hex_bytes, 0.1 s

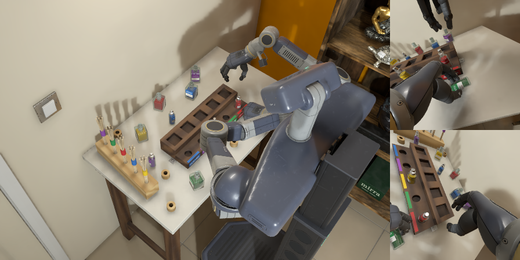R 180 1238 1196, 0 100 0, -100 0 0, 42, tips 14 18 124, 24 75 125, 6 75 125, -10 40 66, -22 40 59. L 268 1362 1094, 6 94 33, 82 14 -55, 22, tips 15 -28 124, 24 -65 125, 6 -65 126, -10 -40 61, -21 -39 55. Base. Camera 1382, 1 80 60, 100 -1 0

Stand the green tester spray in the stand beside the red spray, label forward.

8008008008008008009128008008008008008008008008008008008008008008008097F57D6800800800ED78008008008008008008008008008018027EF8017FF7F2800800800
